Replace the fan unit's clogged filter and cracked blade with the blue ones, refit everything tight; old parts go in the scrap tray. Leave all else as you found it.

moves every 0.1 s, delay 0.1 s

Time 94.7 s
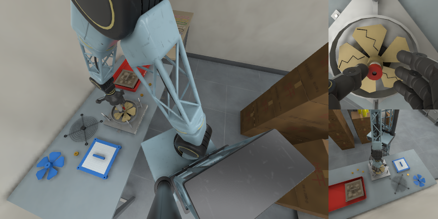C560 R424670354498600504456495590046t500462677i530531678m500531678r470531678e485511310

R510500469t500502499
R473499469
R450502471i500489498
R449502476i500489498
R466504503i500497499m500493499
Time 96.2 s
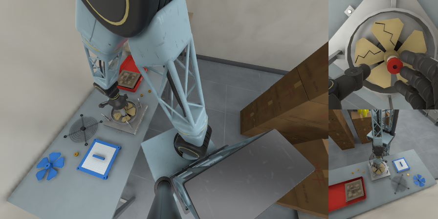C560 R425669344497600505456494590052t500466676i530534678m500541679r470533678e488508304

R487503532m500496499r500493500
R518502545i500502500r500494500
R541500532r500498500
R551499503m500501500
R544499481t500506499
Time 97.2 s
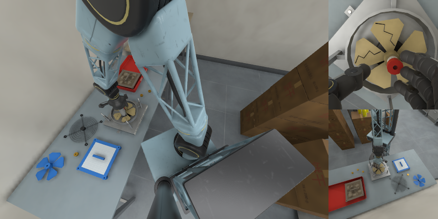C560 R425669344497600505456494590053t500466676i530535678m500542679r470532678e488509304

R487502532r500491499
R518501545m500498500r500493499
R541500533i500501500r500498500
R551499503m500501500
R544499481t500506499
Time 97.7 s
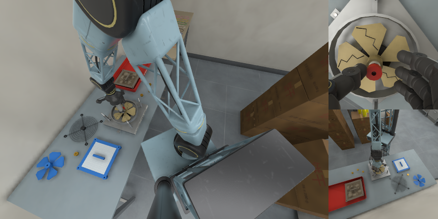C560 R425670354498600504455495589047t500460677i530531678m500531678r470532678e486511311

R510499468
R473499469t500501500
R450502471i500488498
R449502476i500487498
R466502502i500496500m500488499
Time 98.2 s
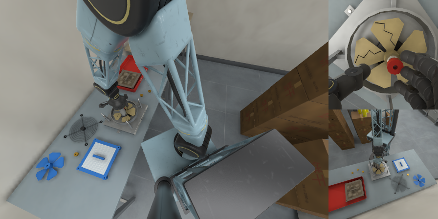C560 R425670344497600505456494590054t500466676i530535678m500543679r470532678e488509305

R487501532i500500501
R518500544i500502501m500498500r500493499
R541499532i500501500r500498500
R551499502m500501500
R544499481t500506499
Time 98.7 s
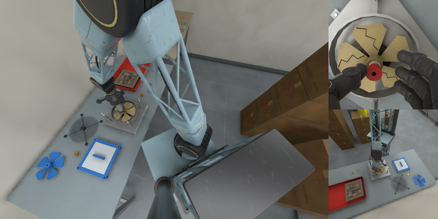C560 R425670354498600504455495589047t500461677i530532679m500531678r470531678e486511311

R509500469
R473500470t500501500
R451501471i500488498r500501500
R450501476i500487498e470510491
R467501503i500496499m500488498e476510502
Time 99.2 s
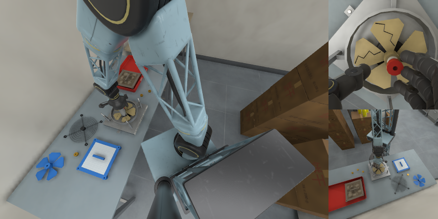C560 R425670344497600505456494590053t500466676i530535679m500542680r470532678e488509305

R487501532i500499500r500490498e488509516
R518500545i500502501m500498500r500493499
R537499532i500502500m500501500r500498499
R526499503m500501500
R502500485t500507499
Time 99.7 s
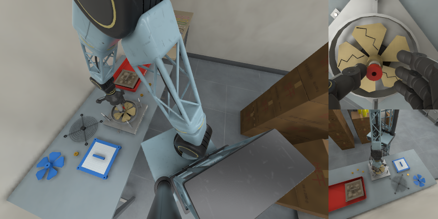C560 R424670354498600504455495589048t500460677i530531678m500531678r470532678e486511310

R491501480t500503499r500501500
Rt500501499
hold
hold
R499500499
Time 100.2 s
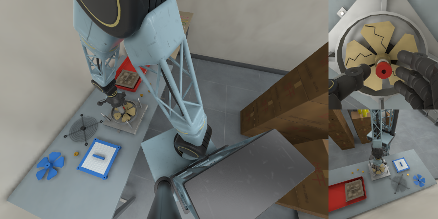C560 R424670350497600505455495589043t500466676i530532678m500532678r470532678e486510308

hold
Rt500501500i500499500m500499500r500499500
R500501499t500505500i500495500m500495500r500496500
Rt500508500i500492500m500492500r500492500
R501501499t500511500i500489500m500489500r500490500
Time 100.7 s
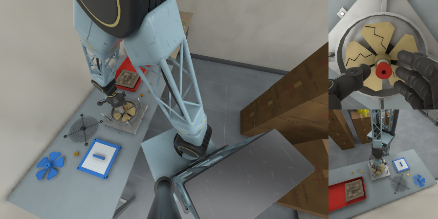C560 R424670350498600505455495589041t500467675i530531678m500531678r470531678e486510308

Rt500510500i500490500m500490500r500489500
Rt500503499i500499500m500498500r500499500
Rt500506497i500499499m500496498r500499499
Rt500512495i500497498m500492497r500498498
R500500500500497500500t500513495i500495498m500491497r500495498
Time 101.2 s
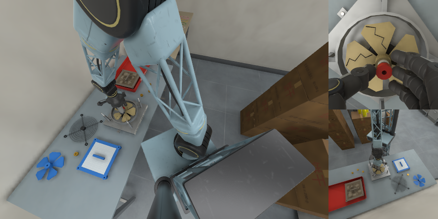C560 R424670349497600505455495589025t500476675i530522678m500525679r470522677e486510308

R500499500500482500500t500513495i500493498m500487496r500494498
R501499500500466500500t500512496m500486496r500495499
R501500501500457500500i500496499
R500500501500455500500m500485496r500498500
R500500502500454500500i500498500m500484495r500498500
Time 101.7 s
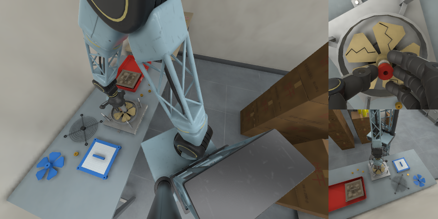C560 R425670349496600504424495565022t500480674i530514675m500526679r470515675e489510311

R500499502500454500500t500512496
R499500501499454500500m500484495
R499500501499454500500
R499500501499454500500
R498499501500453501500
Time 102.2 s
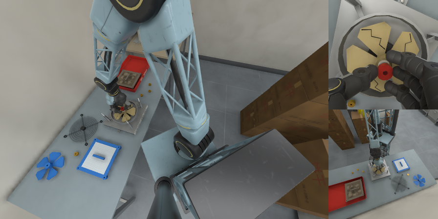C560 R425670350495600500401495490022t500480674i530513675m500525679r470514675e493510320

R498500501500452501500
R498500500500451500500
R498500500499458500500t500514495i500499500m500484495r500499500
R498500499499476500500
hold
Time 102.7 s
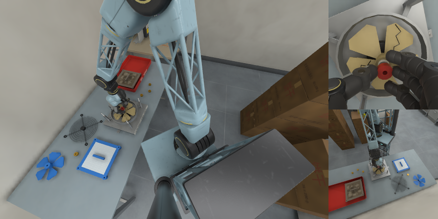C560 R425670350497600496439495421022t500479674i530512675m500525679r470513675e497513329

Ri500499500m500483495
hold
hold
R500498499
R501496501
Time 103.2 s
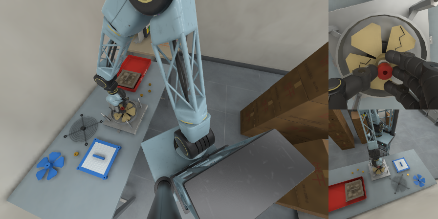C560 R425670350497600496445495417022t500480675i530511675m500525679r470513675e498513331

R501485501
R501473501500500500500i500499500m500481494r500499500
R505459505500499500500
R511451510500498500500
R524458524500497500500
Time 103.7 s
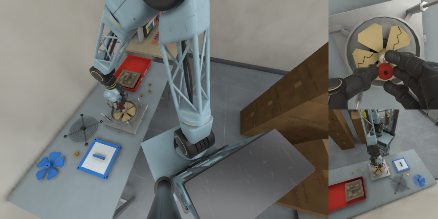C560 R426657352497600496446495416022t500481674i530510675m500526679r470512675e504509325

R537472536500496500500
R546487547499496500500
R549495549499496499500
R550502549500496499500
R548509547501496499500
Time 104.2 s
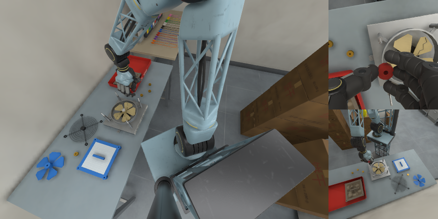C560 R446647372497600495452494412022t500481674i530510675m500526679r470512675e517505319

R544523543501496500500
R538538537500495500500t500513496m500480493r500499500
R528553528500495499500
R519561519501496499500
R510563510501496500500t500512496m500482494e486525546
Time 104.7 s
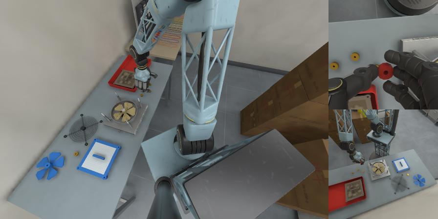C560 R465664390498600494459494409022t500481675i530510675m500526679r470511675e521510334

R505560504501496500500t500510497i500501501m500483495r500501501
R502553501501497500500t500508497i500502501m500484495r500502501
R500544499501497500500t500507498i500503501r500503501
R499533499t500505498i500503501m500486496r500503501
R499524499t500504499r500503501
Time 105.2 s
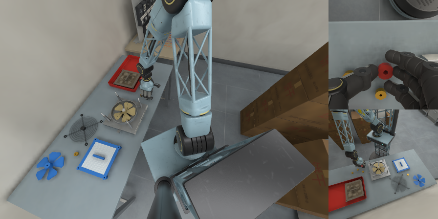C560 R467691393498600494465494407022t500480676i530512676m500526679r470513676e515522355

R500513500t500504499i500502501
Rm500485495
R500502500t500508497m500489497
hold
hold
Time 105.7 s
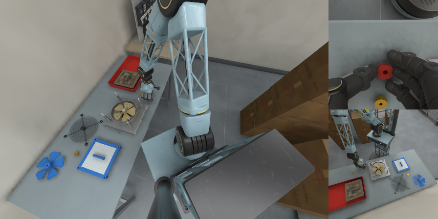C560 R467695393498600495465495406023t500480675i530514677m500526680r470515677e512526359

R499500499t500505499m500492498
Rt500501500m500498500
Rt500499500m500500499
R500500500t500499500i500501500m500500499r500501500
Rt500498500i500502500m500500499r500502500
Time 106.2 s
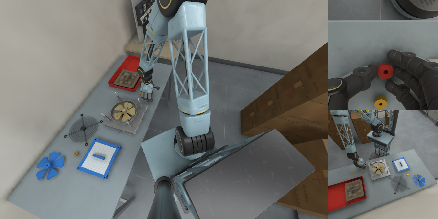C560 R467695393498600495465495406025t500479676i530514677m500528680r470515677e512526359

Rt500498500i500502500r500502500
Rt500495500i500505500m500503500r500505500
Rt500490500i500511501m500506499r500510501
Rt500485500i500514501m500508499r500513501
Rt500481500i500515501m500509499r500514501
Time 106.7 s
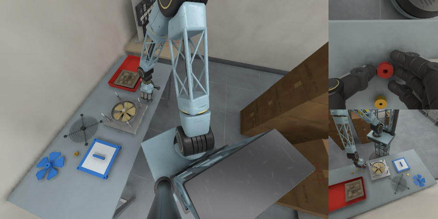C560 R467695393498600495465495407034t500474675i530522678m500531679r470522677e512526359

R500500500t500480499i500513500m500508499r500513500
Rt500484499m500504499r500509500
R500500500t500489500m500501500
R500490500500502500500t500501501m500498500
R500476500500505500500t500506501
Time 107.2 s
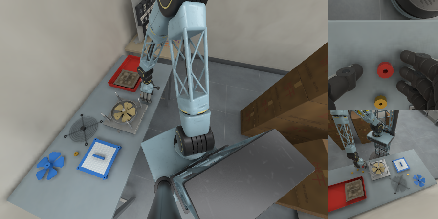C560 R467695392498600495465495407064t500452675i530537678m500539678r470537678e512526359

R500460499500511500500t500508501m500499500
R500450499500519500500
R497442497500525500500
R493438493500527500500t500502500
R487439487499528499500
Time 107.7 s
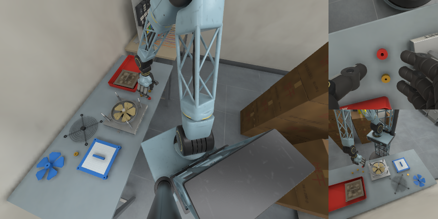C560 R466672392496600497439495421055t500459676i530537678m500538678r470537678e517514343

R480442480499529499500
R471453471499529500500
R463466462499529500500
R458481457499528500500
R456492456499527500500
